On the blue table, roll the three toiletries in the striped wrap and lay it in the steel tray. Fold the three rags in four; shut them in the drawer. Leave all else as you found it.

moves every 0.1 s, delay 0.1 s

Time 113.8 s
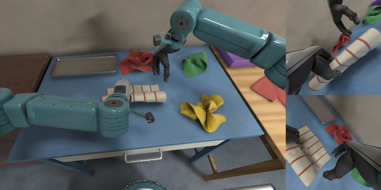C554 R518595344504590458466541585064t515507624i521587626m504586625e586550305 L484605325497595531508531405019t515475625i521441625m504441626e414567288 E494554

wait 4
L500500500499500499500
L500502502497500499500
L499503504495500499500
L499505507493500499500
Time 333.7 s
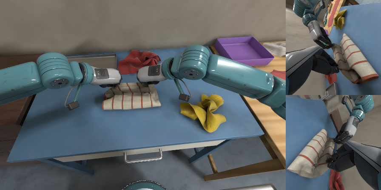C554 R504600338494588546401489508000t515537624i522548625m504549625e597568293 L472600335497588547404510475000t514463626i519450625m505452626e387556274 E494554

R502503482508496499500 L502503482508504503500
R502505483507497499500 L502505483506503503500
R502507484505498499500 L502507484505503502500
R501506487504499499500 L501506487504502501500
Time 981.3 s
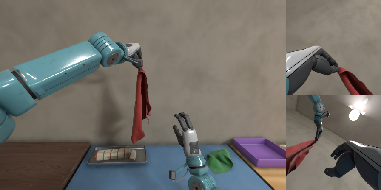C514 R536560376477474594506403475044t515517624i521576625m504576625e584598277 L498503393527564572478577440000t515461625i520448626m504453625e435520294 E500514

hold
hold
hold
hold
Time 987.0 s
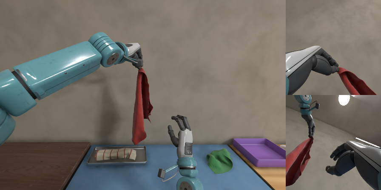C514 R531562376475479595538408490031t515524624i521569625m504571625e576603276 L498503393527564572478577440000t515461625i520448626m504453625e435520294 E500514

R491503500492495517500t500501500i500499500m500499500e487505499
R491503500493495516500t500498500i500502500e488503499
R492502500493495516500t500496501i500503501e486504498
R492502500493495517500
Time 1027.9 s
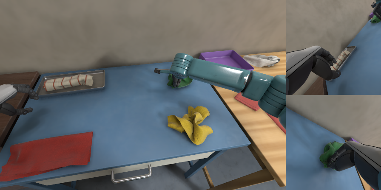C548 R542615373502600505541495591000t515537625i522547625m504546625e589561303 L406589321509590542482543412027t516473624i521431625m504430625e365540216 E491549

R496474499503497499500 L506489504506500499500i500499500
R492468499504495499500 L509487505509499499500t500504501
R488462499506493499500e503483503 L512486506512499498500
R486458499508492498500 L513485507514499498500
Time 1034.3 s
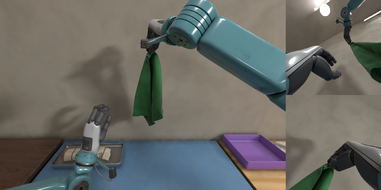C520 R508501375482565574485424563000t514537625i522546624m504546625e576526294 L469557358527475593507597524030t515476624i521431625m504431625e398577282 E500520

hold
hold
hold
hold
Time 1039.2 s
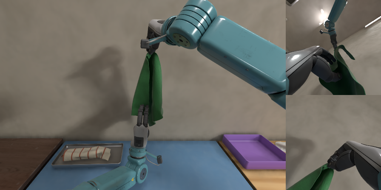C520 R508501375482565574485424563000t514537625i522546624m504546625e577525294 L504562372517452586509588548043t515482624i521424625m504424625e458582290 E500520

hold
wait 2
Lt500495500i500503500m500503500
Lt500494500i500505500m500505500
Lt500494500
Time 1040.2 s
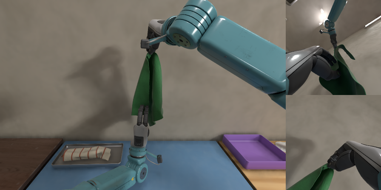C520 R508501375482565574485424563000t514537625i522546624m504546625e577525294 L504562373517452586509588547028t515474625i521431625m504431625e458582290 E500520

Lt500495500i500504500m500504500
Lt500495500i500504500m500504500
Lt500496500i500504500m500504500
Lt500495500i500504500m500504500
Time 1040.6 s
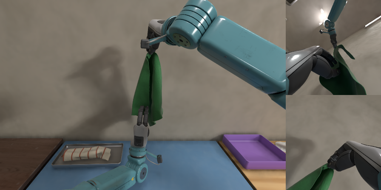C520 R508501375482565574485424563000t514537625i522546624m504546625e577525294 L504562373517452586509588547017t516469625i521436625m504436625e458582290 E500520

Lt500495500i500505500m500504500
Lt500495500i500505500m500505500
Lt499495500i500505500m500505500
Lt499495500i500505500m500505500
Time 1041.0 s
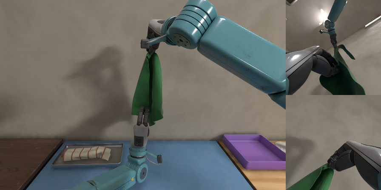C520 R508501375482565574485424563000t514537625i522546624m504546625e577525294 L504562373517452586509588547006t516463625i521441625m504441625e458582290 E500520

Lt500495500i500505500m500505500
Lt500494500i500505500m500505500
Lt500494500i500506500m500505500
Lt500494499i500507499m500505500
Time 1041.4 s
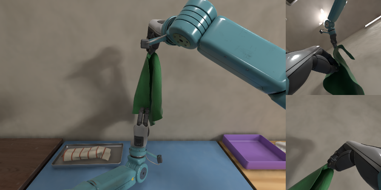C520 R508501375482565574485424563000t514537625i522546624m504546625e577525294 L504562373517452586509588547000t515459625i521446626m504447626e458582290 E500520

Lt500496499i500508498m500506499
Lt501489497i499506498m500503498
Lt501482495i499509497m500504497
Lt502476492i498512495m501506496
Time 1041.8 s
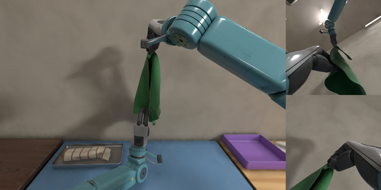C520 R508501375482565574485424563000t514537625i522546624m504546625e577525294 L504562373517452586509588547000t515459626i521449626m504449626e458582290 E500520

Li498513495
hold
hold
hold
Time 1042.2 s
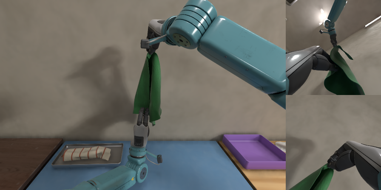C520 R508501375482565574485424563000t514537625i522546624m504546625e577525294 L504562373517452586509588547000t514457626i520449626m504448626e458582290 E500520

hold
hold
hold
hold
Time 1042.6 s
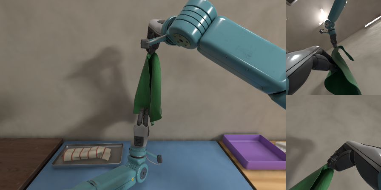C520 R508501375482565574485424563000t514537625i522546624m504546625e577525294 L504562373517452586509588547000t514457626i520448626m504448626e458582290 E500520

hold
hold
hold
hold
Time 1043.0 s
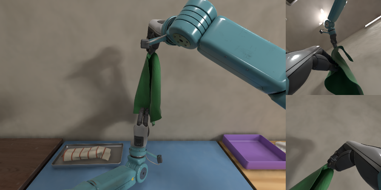C520 R508501375482565574485424563000t514537625i522546624m504546625e577525294 L504562373517452586509588547000t514457626i520448626m504448626e458582290 E500520

hold
hold
hold
hold
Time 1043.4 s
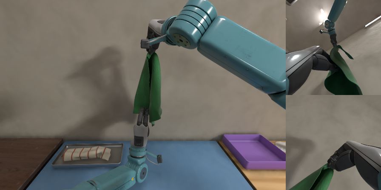C520 R508501375482565574485424563000t514537625i522546624m504546625e577525294 L504562373517452586509588547000t514457626i520448626m504448626e458582290 E500520

hold
hold
hold
hold
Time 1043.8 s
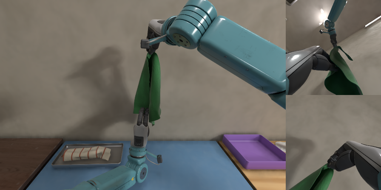C520 R508501375482565574485424563000t514537625i522546624m504546625e577525294 L504562373517452586509588547000t514457626i520448626m504448626e458582290 E500520

hold
hold
hold
hold
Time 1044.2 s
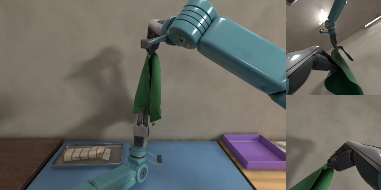C520 R508501375482565574485424563000t514537625i522546624m504546625e577525294 L504562373517452586509588547000t514457626i520448626m504448626e458582290 E500520

hold
hold
R503503497499500500500 L494498497497500500500
R505506494 L489497494494501501500
R507509491498500499500 L482495491491502502500
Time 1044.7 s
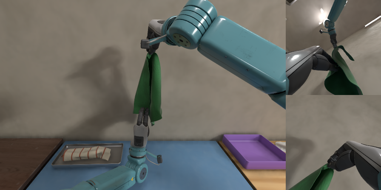C520 R508502374482565574485424563000t514537625i522546624m504546625e577526294 L503562372517453587509588546000t514457626i520448626m504448626e454582291 E500520

R510512488497500499500 L479493488489503503500
R513514486497500499500 L476491485488503503500
R514515485496500499500 L473491483486504504500e439491492
R514516484496500499500 L472490482485504504500e442488489
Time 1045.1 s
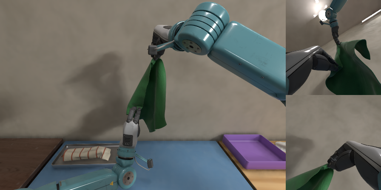C520 R512507369482567572484426565000t514537625i522546624m504546625e583528293 L494560368521468593507595531000t514457625i520448626m504448626e428582291 E500520

R514517483496500499500 L473490482485504503500e448487486
R514518483496500499500 L477491483485504503500
R512519483495499499500 L484493483484503504500
R510521483495500499500 L489495483484502505500
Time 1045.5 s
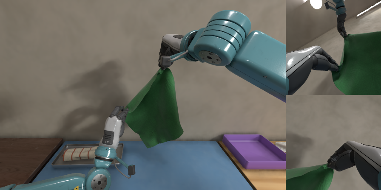C520 R518514362483571568483430569000t514537625i522546624m504546625e592531290 L483557361527491596502600508000t514457625i520448626m504448626e405577286 E500520

R509522483496500499500 L491496483485502505500
R509522484496500499500e515507493 L492496484485503505500
R510522483495500499500e515505492 L492496484485503505500
R510521483496500499500e514505492 L492497484484502505500
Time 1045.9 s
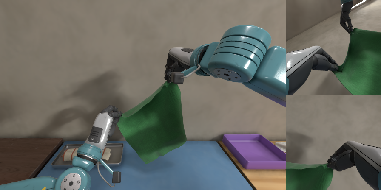C520 R522523355484576563482435573000t514537625i522546624m504546625e598535287 L479556354530516594495599485000t514456625i520448626m504447626e394571281 E500520

R509522483496500498500 L492498485484502505500
R509522483496500498500 L492497485484502505500
R509521483495500499500 L492497485484502505500
R508521483495500499500 L493498485484502505500e488472492
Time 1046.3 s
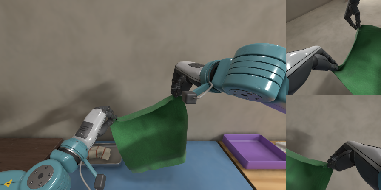C520 R526533347486579559480439577000t514537625i522546624m504546625e604538284 L475555347531539587486592464000t514456625i520448626m504447626e386562277 E500520

R506521484495499499500 L495499485484500505500e493473496
R504520484495498498500 L497500485484498505500
R503520485494497498500 L499500486483498505500
R503520485494497498500 L499500486483498505500
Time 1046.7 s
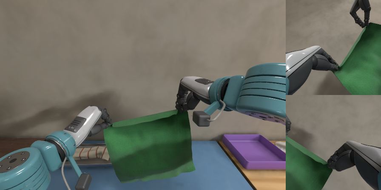C520 R529542340486583553478445581000t514537625i522546624m504546625e609541281 L473556340527560576480580444000t514456625i520448626m504447627e383552275 E500520

R502519485494497498500 L499501486484497505500
R502519484494498498500 L499501485484497505500
R502520485494498498500 L498501486484497505500
R502518486494497498500 L499501487485497505500
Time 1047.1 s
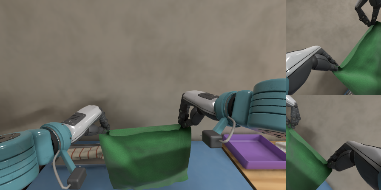C520 R530550333486588545474453584000t514537625i522546624m504547626e611544279 L472556333520577560477563426000t513456625i520448626m504447627e384544276 E500520

R502514489495498499500 L499501490488498504500
R501510492497499499500 L499501493491499503500
hold
hold
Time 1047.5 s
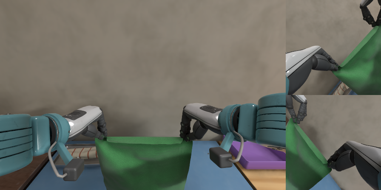C520 R530557327487591539471459586000t514538625i522547625m503547626e613546277 L472557328514588546476548416000t513456625i520448626m504447627e386539278 E500520

hold
R501499501500500500500
hold
B496500500
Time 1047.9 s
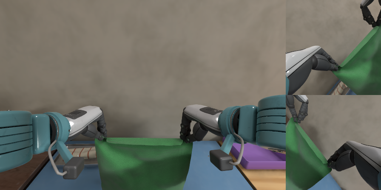C520 R530557327487591539470459586000t514538625i522547625m503547626e613546277 L472557328513588545475547415000t513456625i520448626m504447627e387538278 E500520

B485501500
R501499499500500500500 B470501499
B456500499
B448500499
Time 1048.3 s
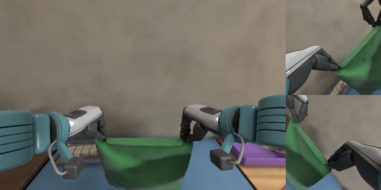C520 R530558327487592538470460586000t514538625i522547625m503547626e613546276 L472558328513589544475546415000t513456625i520448626m504447627e387538277 E500520

B448500499
B455500499
B466500499
B482501499
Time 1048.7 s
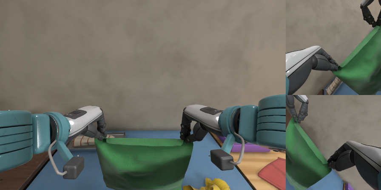C520 R530557327486591538470459586000t514538625i522547625m503547626e614546277 L472557328513588545475547415000t513456625i520448626m505447627e387539279 E500520

hold
hold
hold
hold
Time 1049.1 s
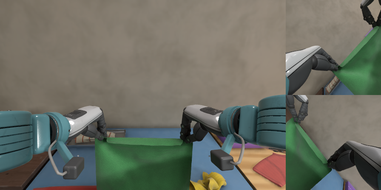C520 R530557327487591538470460586000t514538625i522547625m503547626e614546276 L472557328513588545476547415000t513456625i520448626m505447627e387538278 E500520

hold
hold
hold
hold
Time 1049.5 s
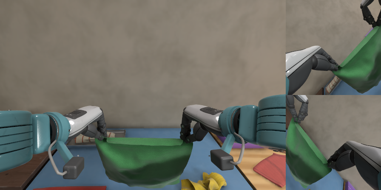C520 R530557327486591538470459586000t514538625i522547625m503547626e613546277 L472557328513588545475547415000t513456625i520448626m505447627e387538278 E500520

R500500500 L500500500
R500500500
E500512
E500539
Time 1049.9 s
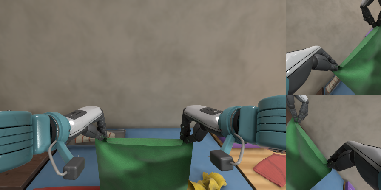C520 R530558327487591538470459586000t514538625i522547625m503547626e613546277 L472557328513588545476547415000t513456625i520448626m505447627e387538278 E500520

E500570
E500592
E500594
E500574
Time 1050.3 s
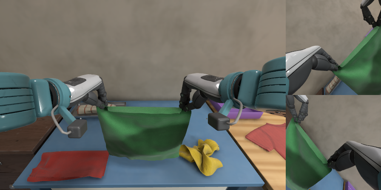C533 R530552328486591538470459586000t514538625i522547625m503547626e613540278 L472552329513588545476547415000t513456625i520448626m505447627e387533279 E500534

hold
hold
hold
hold
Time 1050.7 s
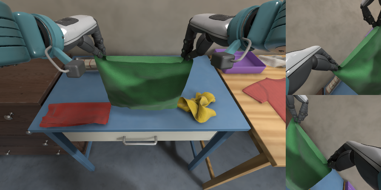C548 R530547331486591538470459586000t514538625i522547625m503547626e613535281 L472547332513588545476547415000t513456625i520448626m505447627e387528282 E500548

hold
hold
hold
hold
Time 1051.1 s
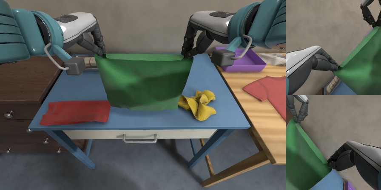C548 R530547331486591538470459586000t514538625i522547625m503547626e613535281 L472547332513588545476547415000t513456625i520448626m505447627e387528282 E500549

hold
hold
hold
hold
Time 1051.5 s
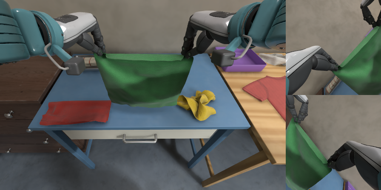C548 R530547331486591538470459586000t514538625i522547625m503547626e613535281 L472547332513588545476547415000t513456625i520448626m505447627e387528282 E500549

hold
hold
hold
hold
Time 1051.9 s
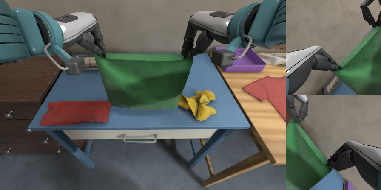C548 R530547331486591538470459586000t514538625i522547625m503547626e613535281 L472547332513588545476547415000t513456625i520448626m505447627e387528282 E500549

hold
hold
hold
hold
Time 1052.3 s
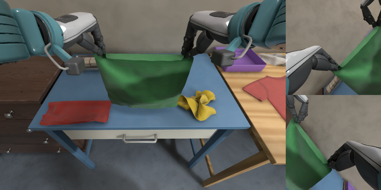C548 R530547331486591538470459586000t514538625i522547625m503547626e613535281 L472547332513588545476547415000t513456625i520448626m505447627e387528282 E500549

hold
hold
hold
hold
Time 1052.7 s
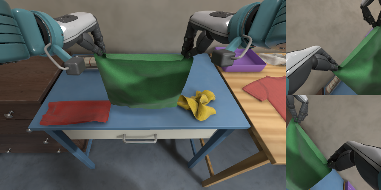C548 R530547331486591538470459586000t514538625i522547625m503547626e613535281 L472547332513588545476547415000t513456625i520448626m505447627e387528282 E500549

hold
hold
R500505498 L500505497500499500500
R499511496500501500500 L500511495500498500500
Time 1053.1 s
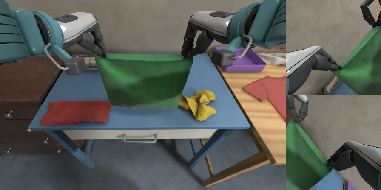C548 R530547331486591538470459586000t514538625i522547625m503547626e613535281 L472547332513588545476547415000t513456625i520448626m505447627e387528282 E500549

R499518493 L501518493500497501500
R499523492500501500500 L501523492500496501500
R499525497500501500500 L501525496
R499524503500501500500 L500524502499498500500
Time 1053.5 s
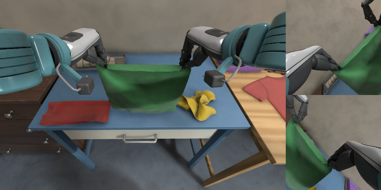C548 R529555329487591539472459587000t514538625i522547624m503547626e614539281 L472555329511588546480547414000t513456625i520448626m505447627e388531284 E500549

R499523510 L500523510
R500522515 L500522515500499500500e502510502
R500521518 L500521518
R500519519e498508500 L500520519
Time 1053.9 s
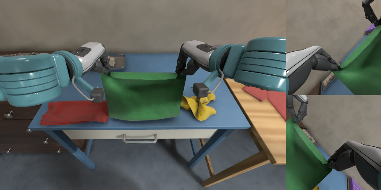C548 R529565333487591539472459587000t514538625i522547624m503547626e614545281 L472565333510588546481547414000t513456625i520448626m505447627e389537285 E500549

R500519519e498508500 L500519520
R500519520e497509501 L500519520
R500519520e496510502 L500519520
R500519520501500500500e496509502 L500519520
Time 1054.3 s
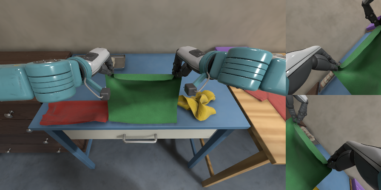C548 R529573342487591539472459587000t514538625i522547624m503547626e612549281 L472573342510589545481547414000t513456625i520448626m505447627e390541286 E500549

R500519519 L499519519
R501519519 L499519519
R501519520 L500519519
R500519520 L500519520
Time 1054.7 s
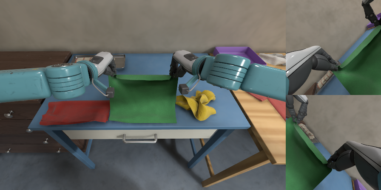C548 R529581350487591539472459587000t514538625i522547624m503547626e611553282 L472581350510588546481547414000t513456625i520448626m505447627e391545287 E500549

R500519520 L500519520
R501519519 L499519519
R500518514 L500518514
R500517508 L500517508499500500500e505505502
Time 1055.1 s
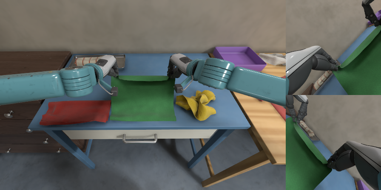C548 R529589358487591539472459587000t514538625i522547624m503547626e608557283 L472589359510588546481547414000t513456625i520448626m505447627e394550288 E500549

R500516496499500500500 L500516497498500501500e501503500
R500514485498500500500 L500514486498500501500e498504497
R500514479498500499500 L500514478497500501500e495506495
R500513477497501499500 L500513476497500500500e495506495
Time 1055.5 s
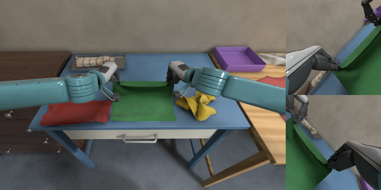C548 R529596355487592538472460587000t514538625i522547624m503547626e607560282 L472596356509590543480544412000t513456625i520448626m505447627e395553288 E500549

R500515477497500499500 L499514477497500500500
R500514478497500499500 L500514478
R500512482497500499500e503502496 L500512482499500501500
R500509488498500499500e502500498 L500509487499499501500
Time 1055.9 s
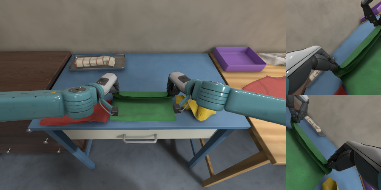C548 R529602346489593534472464589000t514538625i522547624m503547626e609563279 L472602346509591540480541411000t513456625i520448626m505447627e393555286 E500549

R501505494 L500505494
L500502498499500500500
hold
hold
